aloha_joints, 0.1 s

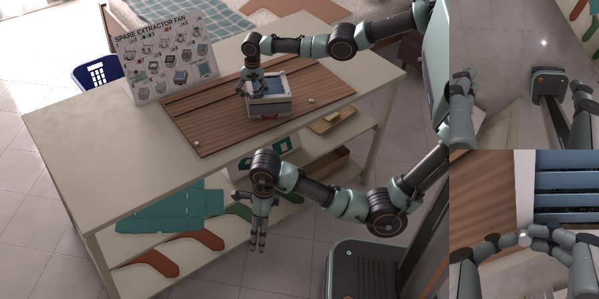R joints 50 9 32 5 -83 154, 642 -329 116, 0 -1 -100, -95 -32 0, 13, tips 0 -16 129, 12 13 130, -12 15 131. L joints 21 14 94 15 -115 91, 512 318 192, 0 0 -100, 0 -100 0, 126, tips 0 75 145, 12 -74 147, -12 -74 147. Torso joints 853. Base. Camera 450 1028 1214, 15 -68 -71, -98 -20 -2
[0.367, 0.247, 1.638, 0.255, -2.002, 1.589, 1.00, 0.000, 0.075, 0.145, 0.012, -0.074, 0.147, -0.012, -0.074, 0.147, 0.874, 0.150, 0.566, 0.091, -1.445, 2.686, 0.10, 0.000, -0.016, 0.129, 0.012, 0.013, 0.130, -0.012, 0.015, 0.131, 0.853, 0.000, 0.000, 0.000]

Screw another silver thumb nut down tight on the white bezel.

[0.368, 0.248, 1.637, 0.255, -2.002, 1.589, 1.00, 0.000, 0.075, 0.145, 0.012, -0.074, 0.147, -0.012, -0.074, 0.147, 0.864, 0.149, 0.587, 0.093, -1.449, 2.959, 0.12, 0.000, -0.018, 0.129, 0.012, 0.015, 0.130, -0.012, 0.017, 0.131, 0.853, 0.000, 0.000, 0.000]
